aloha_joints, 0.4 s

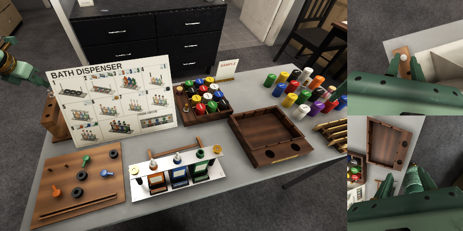R joints 132 78 -114 109 -121 118 -145, 416 -423 310, 1 1 -100, -71 -71 -1, 59. L joints 93 56 -95 54 119 -68 1, 637 501 189, 40 -9 -91, -24 -97 0, 26. Torso joints 313. Base. Head 0 51. Camera 152 0 593, 63 0 -78, 0 -100 0
[1.628, 0.970, -1.657, 0.942, 2.073, -1.188, 0.013, 0.23, 2.296, 1.368, -1.984, 1.905, -2.108, 2.062, -2.528, 0.54, 0.313, 0.000, 0.000, 0.000, -0.002, 0.889]

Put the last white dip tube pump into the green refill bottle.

[1.566, 0.950, -1.645, 0.911, 2.062, -1.129, -0.028, 0.23, 2.296, 1.368, -1.984, 1.905, -2.108, 2.063, -2.528, 0.54, 0.313, 0.000, 0.000, 0.000, -0.002, 0.889]
